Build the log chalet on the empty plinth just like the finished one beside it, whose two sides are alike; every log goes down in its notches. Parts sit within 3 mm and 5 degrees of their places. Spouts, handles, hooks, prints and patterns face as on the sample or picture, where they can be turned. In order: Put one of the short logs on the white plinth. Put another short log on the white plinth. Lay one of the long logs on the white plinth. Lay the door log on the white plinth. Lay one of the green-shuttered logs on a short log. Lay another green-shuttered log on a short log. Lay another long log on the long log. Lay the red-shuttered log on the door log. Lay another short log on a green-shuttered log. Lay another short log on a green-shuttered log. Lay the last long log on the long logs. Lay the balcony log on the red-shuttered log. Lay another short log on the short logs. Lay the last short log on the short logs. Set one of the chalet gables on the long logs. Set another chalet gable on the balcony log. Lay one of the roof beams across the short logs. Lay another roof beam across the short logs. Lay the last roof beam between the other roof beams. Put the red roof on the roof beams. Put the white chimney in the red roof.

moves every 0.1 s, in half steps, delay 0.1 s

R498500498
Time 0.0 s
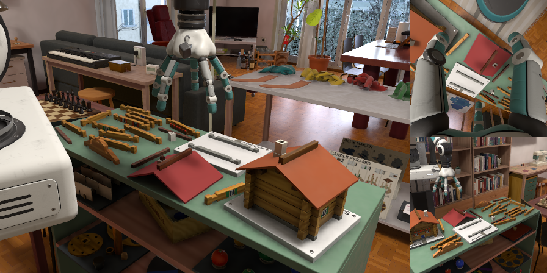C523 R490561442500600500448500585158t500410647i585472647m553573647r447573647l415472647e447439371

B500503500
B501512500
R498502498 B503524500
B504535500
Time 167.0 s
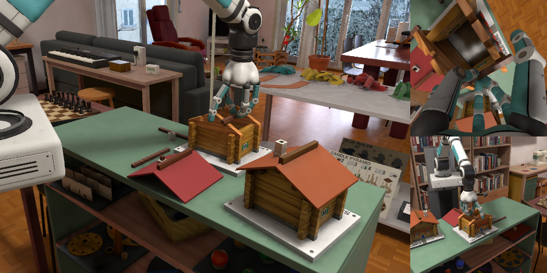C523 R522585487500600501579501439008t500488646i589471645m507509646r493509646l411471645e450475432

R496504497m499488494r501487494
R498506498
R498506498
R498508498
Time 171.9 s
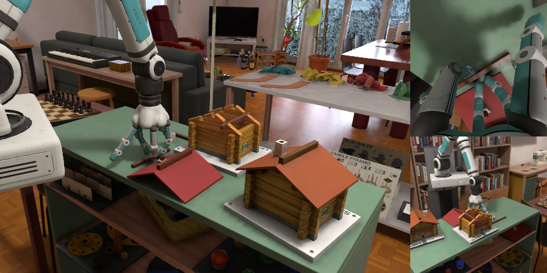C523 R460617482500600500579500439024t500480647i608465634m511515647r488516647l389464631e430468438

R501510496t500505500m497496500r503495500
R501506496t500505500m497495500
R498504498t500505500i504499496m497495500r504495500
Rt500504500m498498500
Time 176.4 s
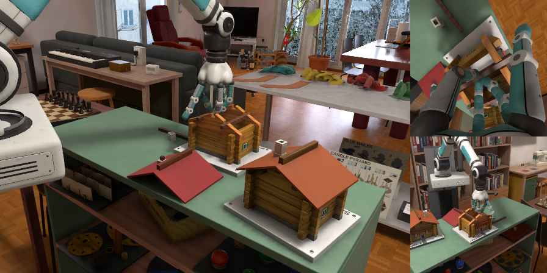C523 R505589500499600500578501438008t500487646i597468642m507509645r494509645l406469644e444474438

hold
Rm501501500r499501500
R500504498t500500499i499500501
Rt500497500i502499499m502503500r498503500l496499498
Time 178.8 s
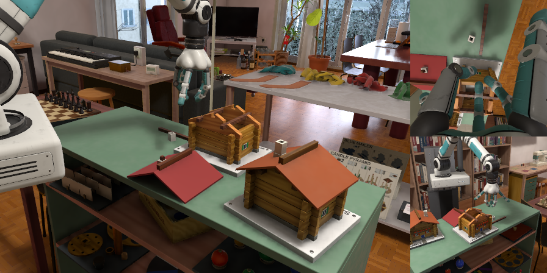C523 R487582515496600499599504510023t500481647i612464630m512516647r489516646l389464631e436473442

R471506523502464502500
R469508522500464502500
R471510521500462500500
R471516521500462500500
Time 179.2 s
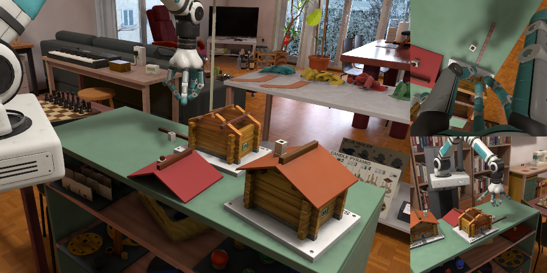C523 R480584522496600498591505541023t500481647i612464630m512516647r489516646l389464631e434475447

R474520519500464502500
R477526516500464502500
R481530515500462502500
R486534511500462502500
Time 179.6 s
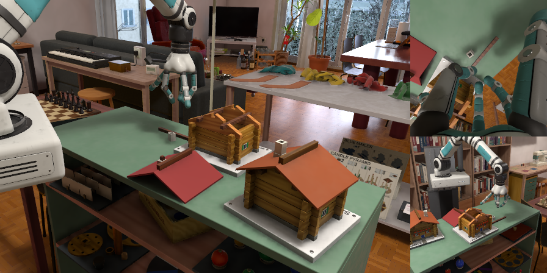C523 R475589526495600496576506565023t500481647i612464630m512516647r489516646l389464631e433479451

R489540506500466500500
R491558502500476500500
R496576501500486500500
R498574500
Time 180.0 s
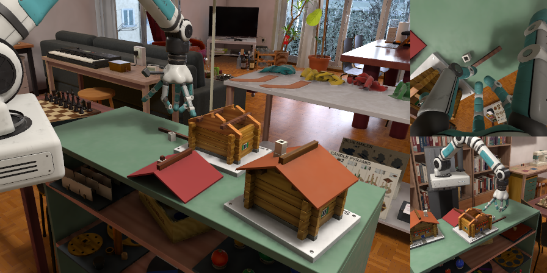C523 R473602528496600494562507578023t500481647i612464630m512516647r489516646l389464631e435485456

R500556498
R500538498
R498524498
R498512498
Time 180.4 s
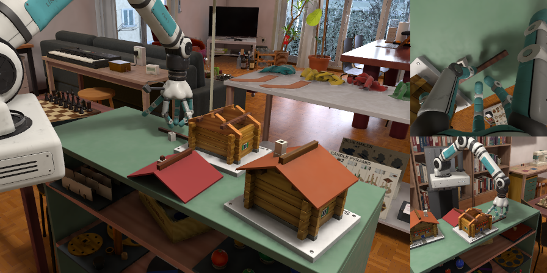C523 R474611528496600494562507579023t500481647i612464630m512516647r489516646l389464631e436489459

hold
hold
hold
R500512498
R500526498
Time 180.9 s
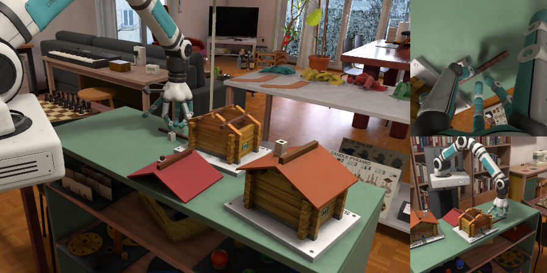C523 R473612528496600495562507578023t500481647i612464630m512516647r489516646l389464631e436490459

R499528496
R499522496t500502500i501500499m498498500r500499501
R498516498t500506500m496495500r502496501
R500508498r502496500
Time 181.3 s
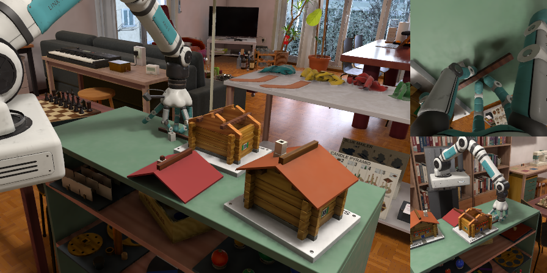C523 R473617528496600494562507578022t500482647i611464631m511515647r489516647l389464631e437492460

Rt500506500m496495500r504495500
Rt500501499m499499499r501499499
Rt500508495i501500499m495494496r505494496l500500499
R499504496t500515490i498500502m492489491r507490492l503501503
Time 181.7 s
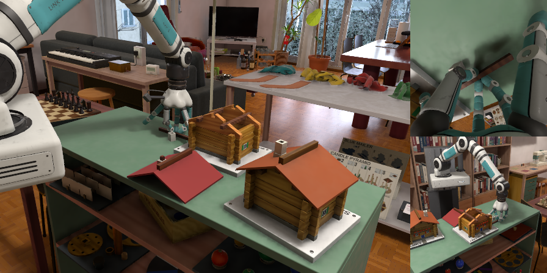C523 R474617528496600495562507578011t500487646i610464632m508511647r492511646l389464631e437493461

Rt500517490i495501504m492487491r508488492l506502505
Rt500517489i493502505m491486490r508487491l506502505
R498492498t500519487i493502505m491485489r509486490l506502505
R498476498i494502505l506502505
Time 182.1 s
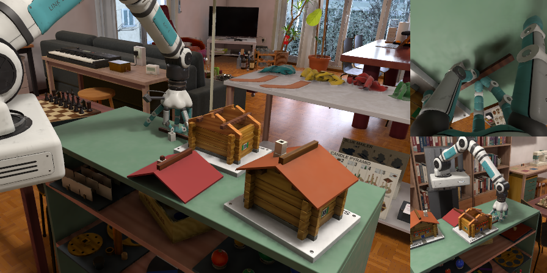C523 R473618528496600495562507578008t500489645i604466636m506510646r493510645l395466636e437493461

R498452498i494502504
R500426498i494502504r508486490
R503414494500506500500
R508412489498516502500i496501502m492484489
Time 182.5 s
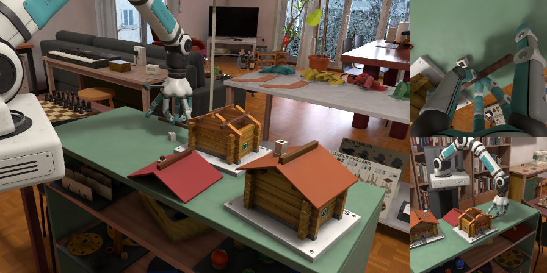C523 R474605528496600495562507578008t500489645i597468641m506510646r493510645l400468640e436488458

R513426486497526504500
R520446483497532504500i497501502
R522464480497536504500i497501502r507486491
R527472477497538506500
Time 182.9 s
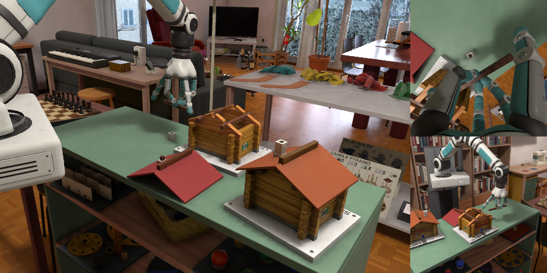C523 R477590524492600494579510561008t500489645i594469643m506510646r493510645l400468640e435480451

R530478471497536506500i499501500
R532482470497536504500
R533486468497538504500
R533490468497538506500i498501501m492483489
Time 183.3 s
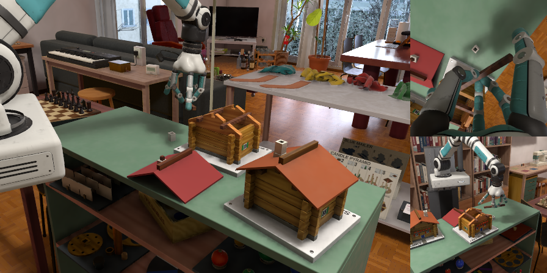C523 R483586519488599495591513540008t500489645i592470644m506510646r493510645l400468640e438479448

R533492468499536506500
R535492466499536504500
R535492466499536504500
R533492468499536506500
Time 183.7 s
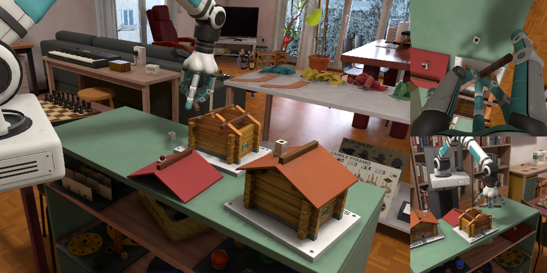C523 R492584512482598498598518509008t500489645i590471645m506510646r493510645l400468640e443478443

R535492468501538506500
R535492466501538504500
R533492466501536504500t500518488i499500500m493483489r506486491
R533492468501536506500
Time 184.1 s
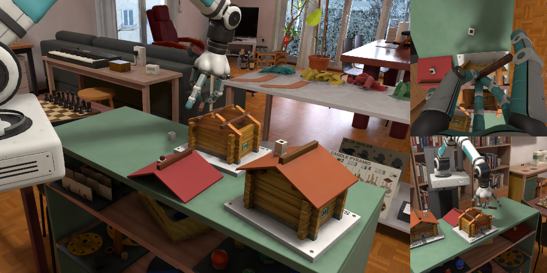C523 R498582506479598504596521485008t500489645i590471645m506510646r493510645l400468640e446477440

R535492468501536504500
R535494466501536504500
R533492468501536504500
R531494469503534505500
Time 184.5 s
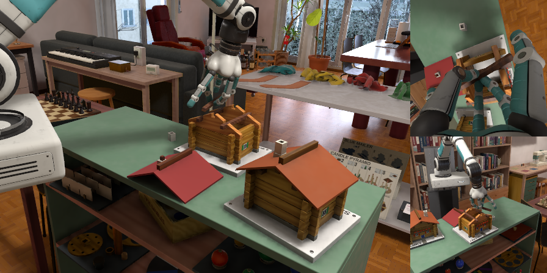C523 R506580500477597511588525459008t500489645i589471645m506510646r493510645l400468640e449476435

R528496473504530503500
R523498476502522502500
R518500481500514502500
R513504484500510500500m494483489r505486492
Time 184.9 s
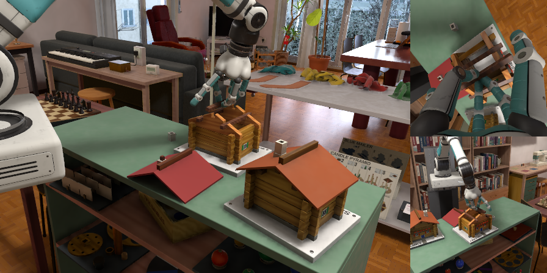C523 R512579495477596517577528443008t500489645i589471645m506510646r493510645l400468640e451476431

R509504487
R504502493
hold
hold
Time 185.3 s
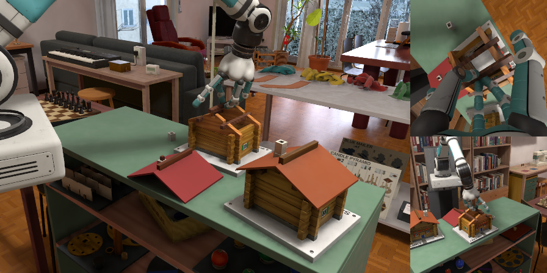C523 R513580493478596517575528441008t500489645i589471645m507510646r493510645l400468640e452476430

R500504498500502500500
R500506498
R500508498500502502500
R501508496
R501508496
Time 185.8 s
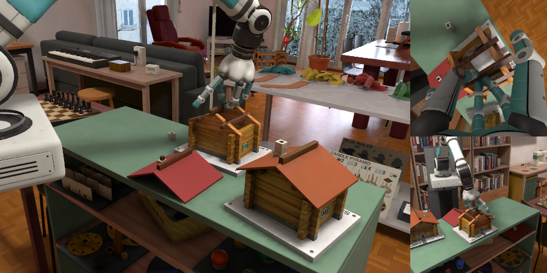C523 R514581493478596517574528439008t500489645i589471645m507510646r493510645l400468640e452476430

Rm495483489r504486492
R499502496500500498500
R501500496499500496500
R498502498494500491500
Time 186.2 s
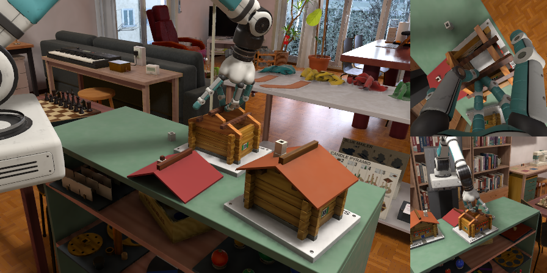C523 R514582493478596517574528439008t500488645i589471645m507509646r493510645l400468640e452476430

R496504499487500483500
R494504501484500478500
R494506501484500478500
R496508499489500484500
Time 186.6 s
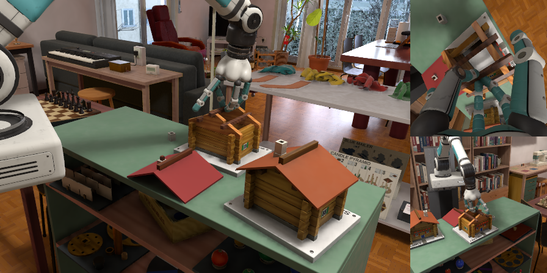C523 R513582493488599509577515438008t500488646i589471645m507509645r493510645l400468640e449475432

R498510500494500491500t500514491m495488492r503490494
R500508498t500505497m499495497r501496498
R500506498t500499500m501500500r500501500
Rm501501500
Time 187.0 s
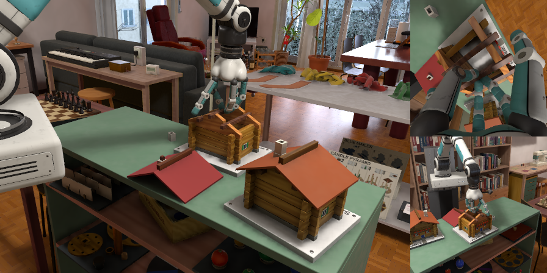C523 R513584493496600503577505437008t500488646i589471645m507510645r493510645l400468640e447474433

Rr499501500
Rt500500499m501501500r499501500
Rt500498500m502502500r498502500
Rt500494500i508497496m504506500r495505500l496499497
Rt500493500i515495491l493498495
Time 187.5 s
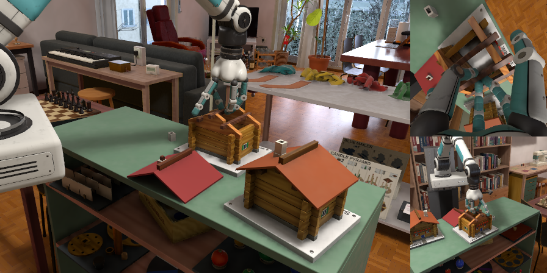C523 R513584493496600503577505437014t500485646i589471645m509512646r492512645l400468640e447474433

Ri516495491m503504501r497504501
Rt500498501i515495490l493497494
R499498496i510497492l494498495
R499484496i506498495l494498495
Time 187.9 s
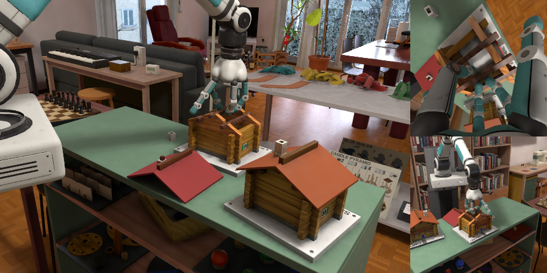C523 R513584493496600503577505437026t500479646i608465634m512517646r488517646l393465634e447474433

R493470493t500501500i504499496m499499500r501499500l496499496
R475464471498498498500t500503498m499498499r501498499
R454468444t500506497i501500499m497495498r503496498l501500500
R437484424t500501500i503499497m500499500r500499500l497499497
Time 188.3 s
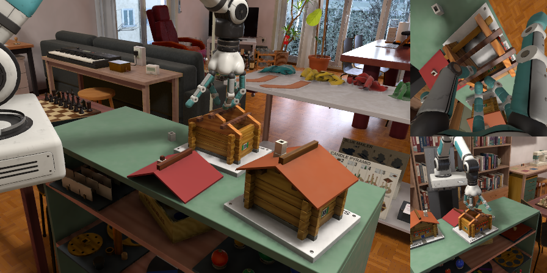C523 R510578489497600503578504438023t500481646i609465633m511516646r489516646l391465632e444470431

R431502415498498500500t500502499i503499497m499498499r501498499l497499497
R430512413498496498500t500497502i503499498m501502501r499501501l498499498
R429514415498496498500t500498501l498499498
R429520415i504499496
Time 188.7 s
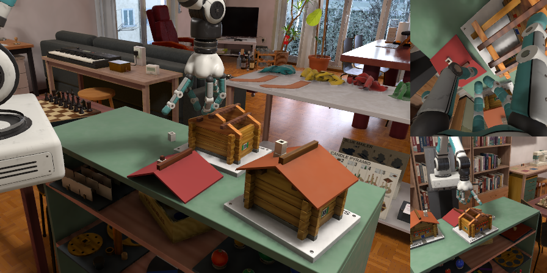C523 R493579470499600502579502439021t500481646i610464632m511515646r489515646l392465634e429458417

R432532419498498500500i503499497l495498495
R445554436496498499500l494498494
R462572454496498499500
R481572474l497499498
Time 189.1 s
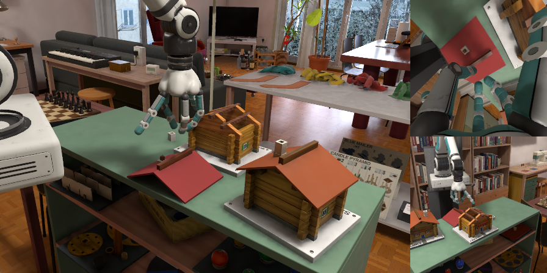C523 R481589456500600500580500440023t500481646i613464629m511516646r489515646l391464632e424455413

R492558488
R497540495l496499496
R498526498l497499498
R498514498
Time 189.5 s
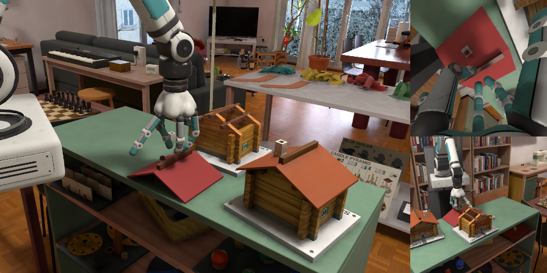C523 R480599455500600500580500441023t500481646i613464629m511516646r489515646l387463629e429458416

hold
hold
hold
R500514498
R500526498
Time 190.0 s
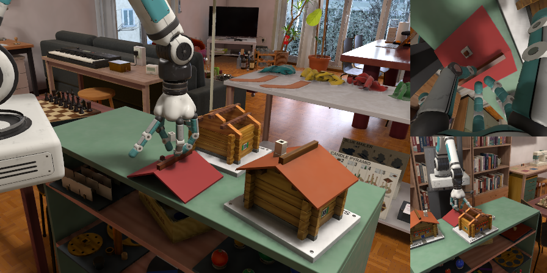C523 R480599455500600500580500441023t500481646i613464629m511516646r489515646l388463630e430458416

R500528498
R500524498t500501500m499499500r501500500l499500499
R498516498t500505500m497496500r502497500
R498508498
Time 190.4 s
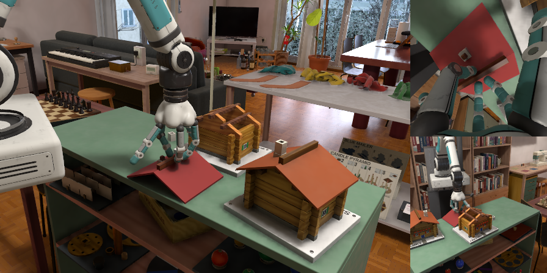C523 R480605455500600500580500441022t500481646i613464629m511515646r489515646l388464630e434460419

R500504498t500505500m497496500r502497500
Rt500505500m497496500r503497500
Rt500505500m497496500r503497500
Rt500499500m497495500r503496500
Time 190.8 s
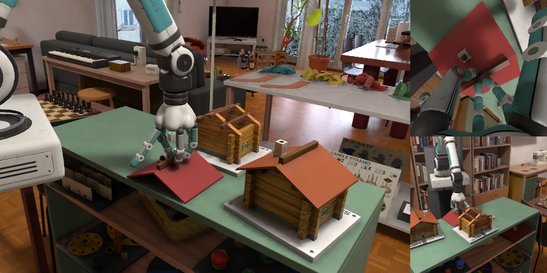C523 R480606455500600500580500441012t500486647i613464629m508511647r492512646l389464631e434461420

Rt500499499m500499499r501498500
Rt500508496i498500501m496494496r503496497l499500499
R498500498t500516492i494502505m493491493r506492494l502501502
R498486498t500521488m491487490r508489491l505502504
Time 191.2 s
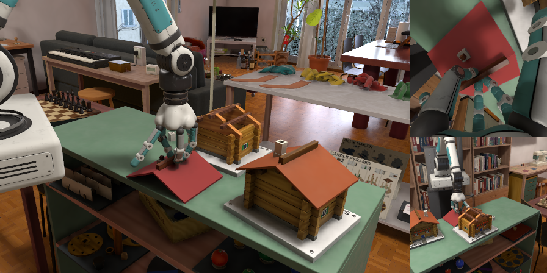C523 R480606455500600500580500441010t500485647i612464630m507510647r493510647l389464631e434461420

R499470496i494502505l507502506
R499446496t500517489i494502505m491486490r507488491l507502505
R500424498i494502505l506502505
R505410505i494502504l505502504
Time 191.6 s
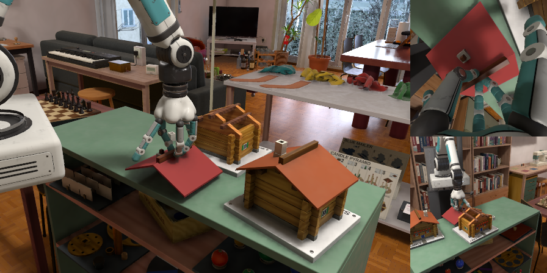C523 R480597455500600500580500441008t500488646i604466636m506510647r494510646l397467637e426456414

R513408515i494502504m492486491l506502504
R532422535i493502504l502500501
R550444555500502500500i493502504
R562470569i493502504l501500501
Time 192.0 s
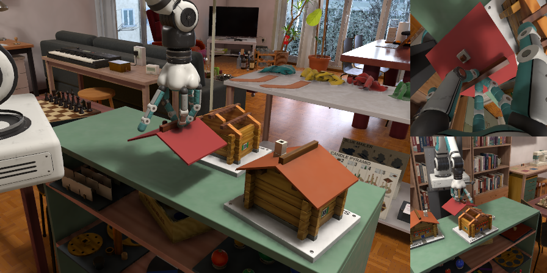C523 R483580459500600500580500440008t500488646i598468640m506510647r494510646l402468641e421454410

R567490576i493502503r507487492l503501502
R566498578502502500500
R567498576i497501502l499500500
R562498569502502500500l499500499
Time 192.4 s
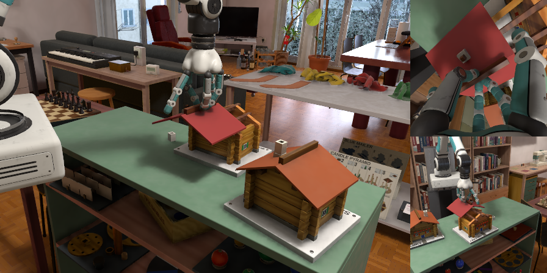C523 R499575477499600500579500439008t500488646i589471644m506510647r493510646l404469642e434462423

R553500561
R543502549l499500499
R531502537
R522504523
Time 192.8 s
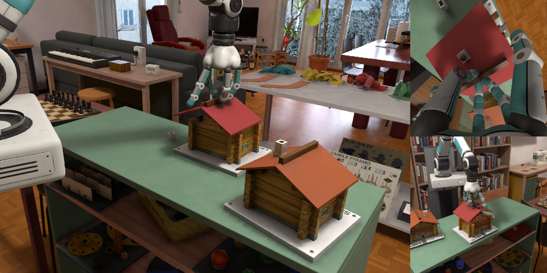C523 R511575490499600500579501439008t500488646i589471645m506510647r493510646l406470644e442469431

R512506511500502498500
R506506503
hold
hold
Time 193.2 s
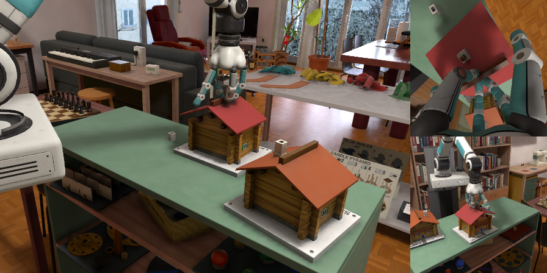C523 R513576493500600500578500438008t500488646i589471645m506510647r493510646l406469644e444471432

hold
R498500498502500498500m493485490
R500502498503500496500
R500504498501500496500
